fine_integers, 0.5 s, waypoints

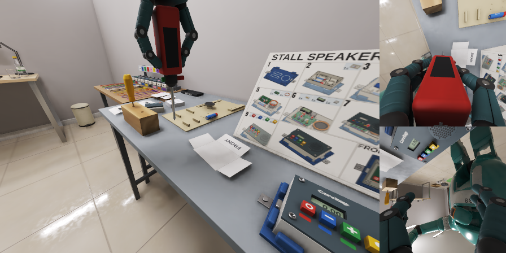R 351 -106 183, -53 63 -57, -77 -64 1, 111, tips 0 -65 145, 12 64 146, -12 64 146. L 403 258 245, 2 -1 -100, 88 -48 2, 35, tips 0 26 145, 12 -27 146, -12 -27 146. Base. Head 35 28. Camera 183 52 245, 72 51 -47, 57 -82 0
35105,-10567,18324,-22444,10693,11853,11149,0,-6472,14541,1152,6387,14648,-1151,6388,14648,40346,25757,24530,26869,15987,186,3509,0,2563,14485,1151,-2654,14649,-1151,-2657,14648,0,0,0,6098,4866

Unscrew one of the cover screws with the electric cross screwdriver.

35148,-10573,18182,-22426,10753,11826,11194,0,-6494,14534,1152,6439,14638,-1151,6439,14638,35757,5702,24565,28778,11959,54,2054,0,-1012,12657,1151,538,13348,-1151,534,13348,0,0,1,6090,4864
